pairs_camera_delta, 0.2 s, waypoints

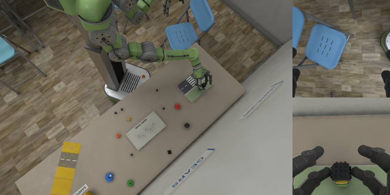R 415 -85 1137, 49 74 46, -76 62 -20, 49, tips 18 -33 147, 18 33 147, -18 22 145, -18 -24 146. L 204 -669 1201, 31 33 89, -78 62 4, 126, tips 18 74 147, 18 -74 147, -18 -74 147, -18 74 147. Base. Camera 1163, 2 -29 -96

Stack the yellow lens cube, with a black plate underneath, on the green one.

R: position x=+0 y=+0 z=+0 rotation rx=+0.2 ry=+0.3 rz=+0.1 grip=+6 thumb thumb_x=+0 thumb_y=-4 thumb_z=+0 index index_x=+0 index_y=+4 index_z=+0 middle middle_x=+0 middle_y=+2 middle_z=+0 ring ring_x=+0 ring_y=-1 ring_z=+0 | L: position x=+0 y=+0 z=+0 rotation rx=+0.0 ry=+0.1 rz=+0.0 | base forward=+0 left=+0 turn_left=+0.0
